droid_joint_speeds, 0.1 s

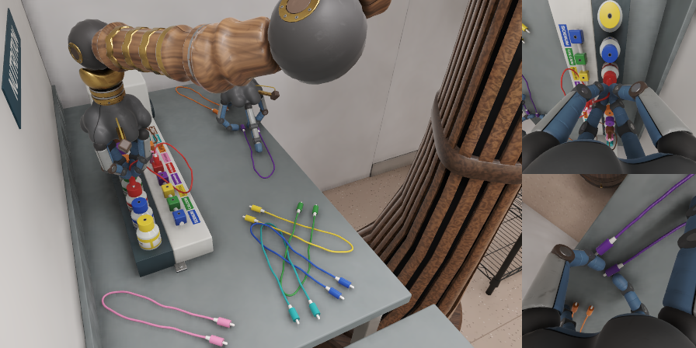R joints 40 19 -84 76 19 -78 4, 541 -67 860, 0 0 -100, 82 58 0, 25, tips 0 -23 163, 146 0 158, 0 22 162, -146 0 158. L joints 65 52 -96 82 55 -77 -74, 660 395 1025, 3 -7 -100, 11 99 -7, 0, tips 0 12 179, 11 -1 180, 1 -7 179, -7 0 182. Torso joints 708. Base. Camera 219 988 1562, 19 -75 -63, -97 -24 1

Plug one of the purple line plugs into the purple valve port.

[0.00, 0.00, 0.00, 0.00, 0.00, 0.00, 0.00, 0.87, 0.000, 0.015, -0.002, 0.000, 0.000, 0.000, 0.000, -0.011, -0.001, 0.000, 0.000, 0.000, 0.00, 0.00, 0.00, 0.00, 0.00, 0.00, 0.00, 1.00, 0.000, 0.000, 0.000, 0.000, 0.000, 0.000, 0.000, 0.000, 0.000, 0.000, 0.000, 0.000, 0.000, 0.000, 0.000, 0.00]
